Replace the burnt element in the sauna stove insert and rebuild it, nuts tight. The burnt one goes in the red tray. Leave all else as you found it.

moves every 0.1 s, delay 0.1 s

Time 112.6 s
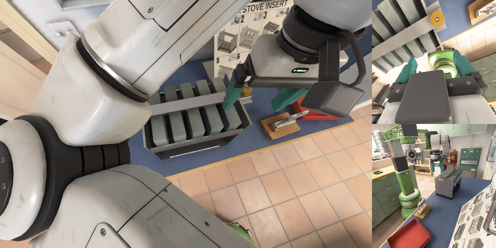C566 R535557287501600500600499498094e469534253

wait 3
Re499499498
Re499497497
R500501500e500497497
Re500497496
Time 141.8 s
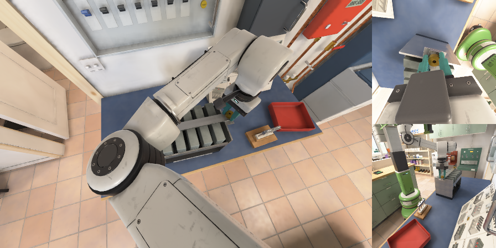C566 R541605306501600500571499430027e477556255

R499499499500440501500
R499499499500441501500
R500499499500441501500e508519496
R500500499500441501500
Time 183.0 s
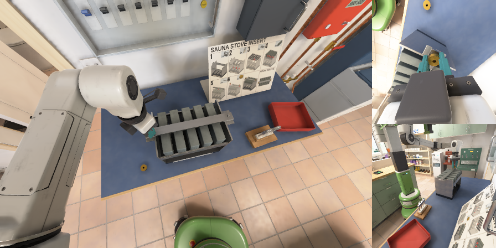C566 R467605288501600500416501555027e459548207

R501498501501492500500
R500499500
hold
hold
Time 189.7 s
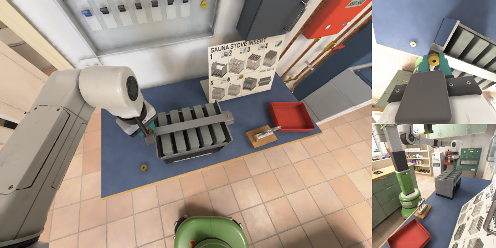C566 R467605288501600500561499579027e457540207

R501497500500443500500e501506499
R501496500500443500500
R500496500500443500500e501505499
R500498500500445500500e501506499
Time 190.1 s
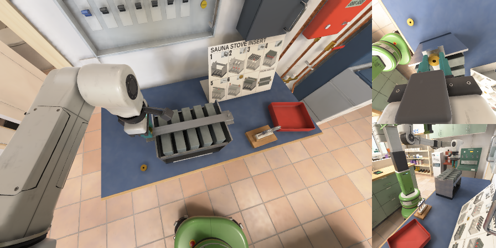C566 R467604288500600500480500598027e458543207

R500497500500453500500
R500498499500462500500
R500499500500474500500
R500499500500485500500
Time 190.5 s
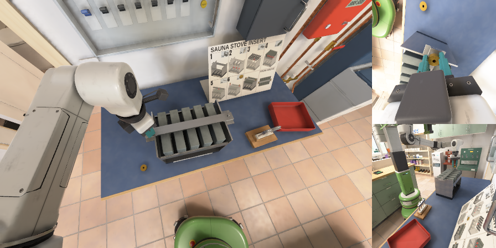C566 R467603288501600500425500566027e458545206

R501499500500493500500
hold
hold
R500496500e499495500
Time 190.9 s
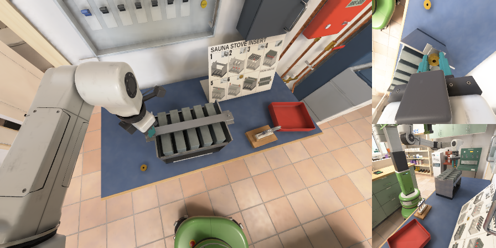C566 R467603288501600500419500558027e458546206

R498492499500502501500e498491499
R487488494500511501500e497487492
R475489488500521500500
R465504483500528499500
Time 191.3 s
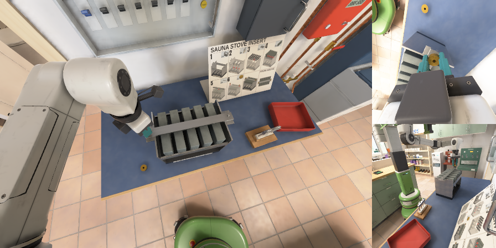C566 R463599287500600500426500567027e458543205

R461524482499531500500
R466540485499533500500
R474548488500534500500e504515493
R482553491500534500500
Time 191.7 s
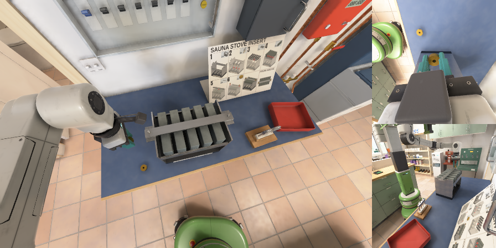C566 R448611280501600500464501593027e458545199

R487555494500534501500
R492556497501534501500
R494556497501534500500e507522507
R496556498500533500500e508521511
